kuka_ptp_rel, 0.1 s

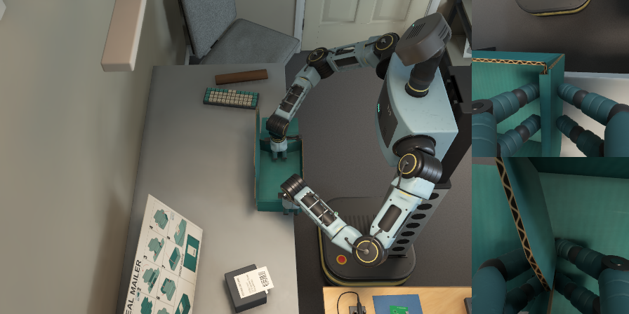R joints 53 27 -80 86 57 -89 -34, 440 -118 816, -6 -13 -99, -5 99 -12, 0, tips 19 -3 127, 19 11 129, -19 7 127, -19 -9 126. L joints 35 45 -55 109 63 -82 -43, 409 141 866, -1 -24 -97, 5 97 -25, 14, tips 18 14 127, 19 -16 129, -19 -16 129, -19 14 128. Torso joints 758. Base. Camera 530 951 2409, 4 -55 -83, -100 -1 -5

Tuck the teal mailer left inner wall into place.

L: PTP_REL {A1 2.47, A2 -3.11, A3 -1.01, A4 -1.80, A5 -0.94, A6 -3.11, A7 1.19}
L: GRIP(38.8)
